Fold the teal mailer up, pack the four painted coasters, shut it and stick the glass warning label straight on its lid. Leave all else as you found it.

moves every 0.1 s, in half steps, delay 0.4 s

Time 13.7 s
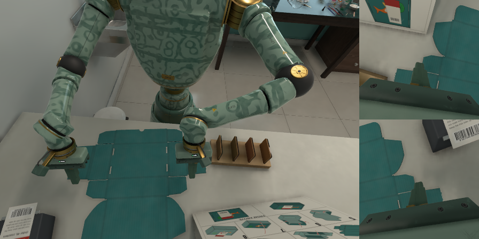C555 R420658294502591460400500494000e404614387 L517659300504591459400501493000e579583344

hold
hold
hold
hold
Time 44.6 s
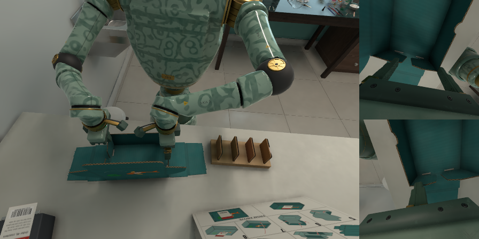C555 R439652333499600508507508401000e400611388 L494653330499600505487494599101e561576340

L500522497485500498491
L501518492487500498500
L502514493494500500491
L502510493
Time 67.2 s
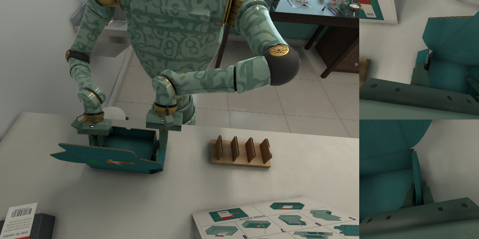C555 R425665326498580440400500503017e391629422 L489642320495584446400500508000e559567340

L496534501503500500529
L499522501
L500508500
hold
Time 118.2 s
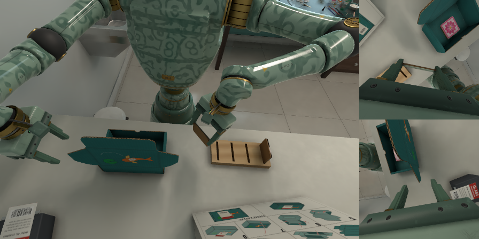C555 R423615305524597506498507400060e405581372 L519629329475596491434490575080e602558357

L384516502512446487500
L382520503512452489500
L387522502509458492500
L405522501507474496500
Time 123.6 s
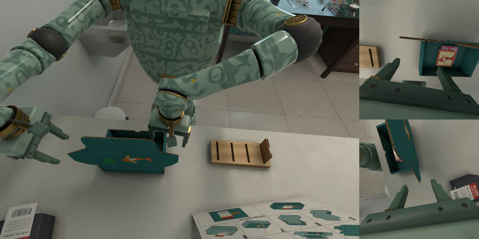C555 R423616305524597506498507400060e405581372 L499635323494600495402495521098e566552342

L621500507485560513503
L620500506485560513500
L622504504485560513500
L623506506488558513500
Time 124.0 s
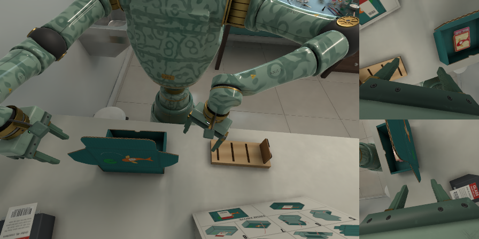C555 R423615305524597506498507400060e405581372 L525633324481598491420490559099e599556354

L623508506488556513500
L620510506488552511500
L620514506490546509500
L619522507491540508500
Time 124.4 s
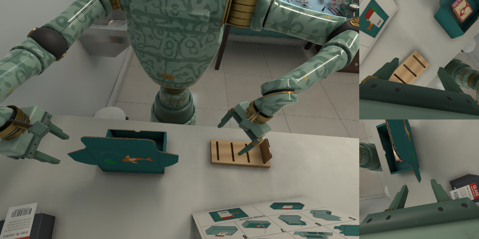C555 R423615305524597506498507400060e405581372 L550633326466594492455491589102e621566376

L604530506493528507500
L573538504497514503500
L542532503
L517516501
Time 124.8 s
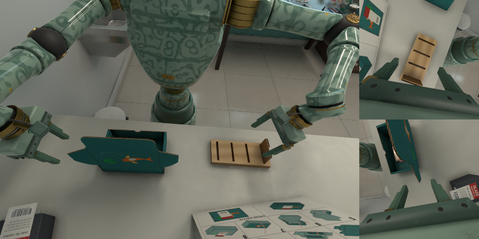C555 R423615305524597506498507400060e405581372 L576635327456590499492497600102e629570392

L504504499499500499500
L500500500
hold
hold
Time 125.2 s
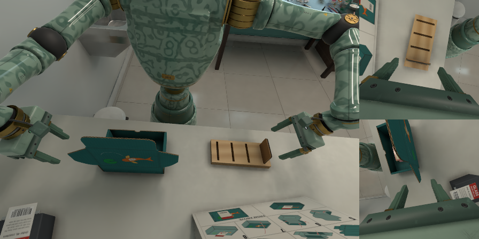C555 R424615305524597506498507400060e405581372 L593642328453588503506500600102e630571394

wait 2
L487532503
L474560504
L474556504
L481534503
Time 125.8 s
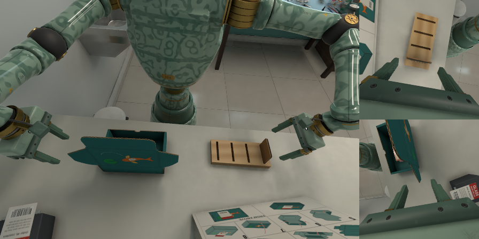C555 R423615305524597506498507400060e405581372 L593643328453588503506500600102e630571394

L491516502
hold
hold
L499498501500500500474
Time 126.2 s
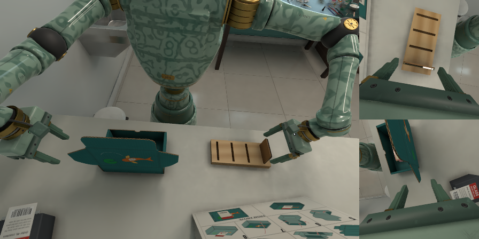C555 R423616305524597506498507400060e405581372 L589653329453588503506500600102e628572391

hold
hold
L501500501
hold
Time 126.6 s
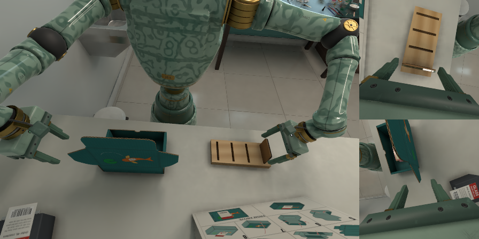C555 R423615305524597506498507400060e405581372 L588654329453588503506500600097e628573390

L501500501500500500495
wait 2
L500476500
L496450501
L474424501
L446412500500498500500
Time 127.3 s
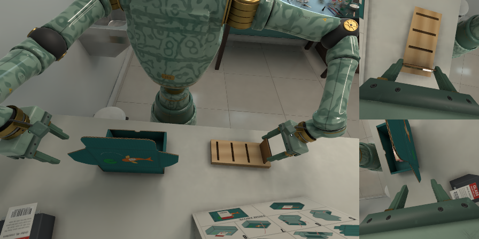C555 R423615305524597506498507400060e405581372 L588654329453588503506500600080e628573390

L412422500503490497500
L385442500506478495500
L374460500509464492500
L371472499510454491500
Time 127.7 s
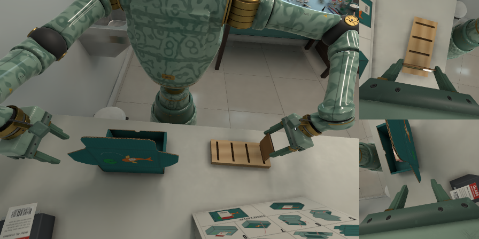C555 R424615305524597506498507400060e405581372 L585642329454589502505500600080e629572393

L370480501512448489500e460478418
L370486501513442488500e441472403
L370492501515438487500e421468393
L369498504515436487500
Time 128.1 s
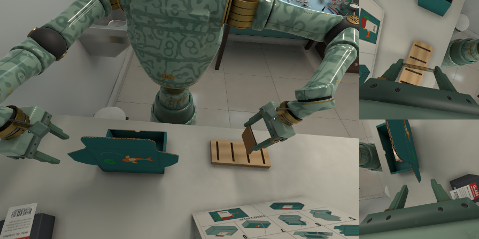C555 R423615305524597506498507400060e405581372 L561631328459591498485495599080e627570388

L371502502514434485500
L370504501515432484500
L371508502516434485500
L371510502515438487500
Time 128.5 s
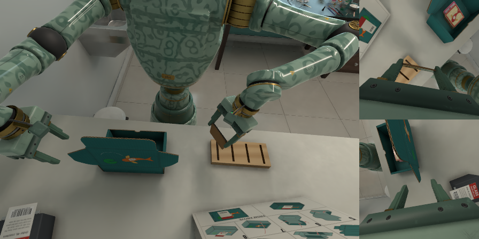C555 R424615305524597506498507400060e405581372 L533629328471595492445490583080e615565367

L371512502514442485500e328474460
L371516502512446487500e333484480
L372520501512452489500
L375522501509460492500
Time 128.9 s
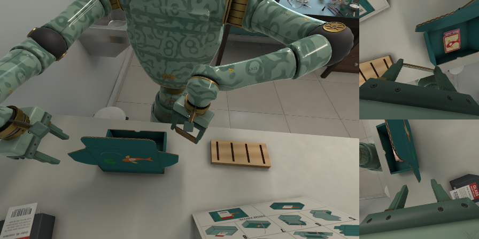C555 R423616305524597506498507400060e405581372 L506631328487599493412492546080e585556347

L395522502504476496500
L421518501500490500500
L457510500
hold
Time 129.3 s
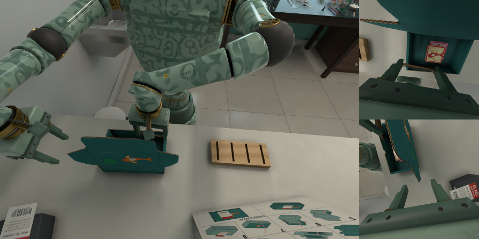C555 R423615305524597506498507400060e405581372 L478635327499600499400499510080e549554341

L501498499501500501500
hold
hold
hold
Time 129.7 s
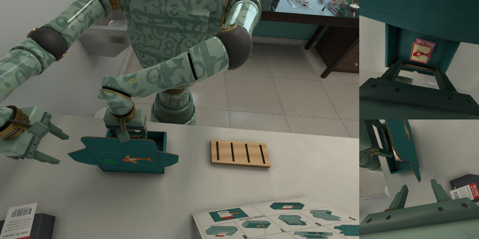C555 R423616305524597506498507400060e405581372 L464638327500600499400500502080e530559344

hold
hold
hold
L500520506
L501542513
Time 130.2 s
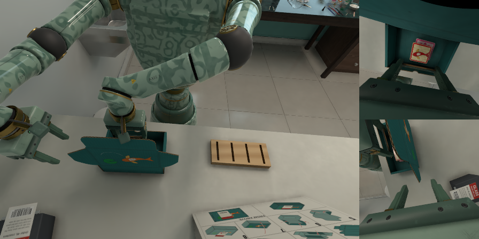C555 R423615305524597506498507400060e405581372 L464638327500600500400500502080e530559344

L499552517
L500550516
L501540510
L500528500
L501522486
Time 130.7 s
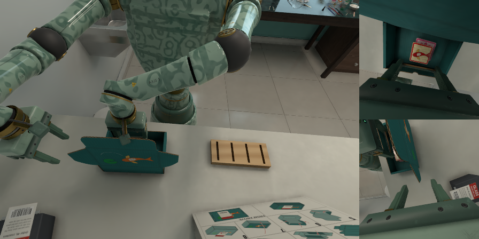C555 R423615305524597506498507400060e405581372 L464642328500600500400500502080e530562344

L500520473
L499522469
L498526470
L499530474
